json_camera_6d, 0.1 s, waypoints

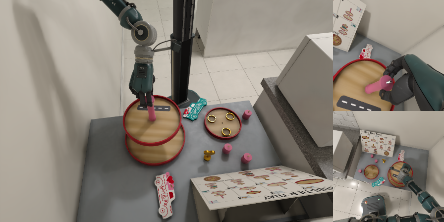R -63 -43 658, 4 58 81, -16 81 -57, 32, tips 15 20 124, 24 66 126, 6 67 126, -10 42 58, -22 41 52. Base. Camera 1579, -3 -58 -81
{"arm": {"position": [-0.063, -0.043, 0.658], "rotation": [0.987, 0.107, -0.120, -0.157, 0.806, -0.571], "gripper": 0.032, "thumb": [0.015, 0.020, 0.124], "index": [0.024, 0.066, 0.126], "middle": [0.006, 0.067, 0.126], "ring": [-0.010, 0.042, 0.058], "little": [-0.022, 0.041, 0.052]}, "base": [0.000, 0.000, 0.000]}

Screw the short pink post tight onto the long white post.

{"arm": {"position": [-0.064, -0.042, 0.659], "rotation": [0.681, 0.587, -0.438, -0.732, 0.565, -0.380], "gripper": 0.018, "thumb": [0.016, 0.028, 0.123], "index": [0.023, 0.060, 0.125], "middle": [0.006, 0.063, 0.124], "ring": [-0.010, 0.042, 0.058], "little": [-0.021, 0.041, 0.052]}, "base": [0.000, 0.000, 0.000]}
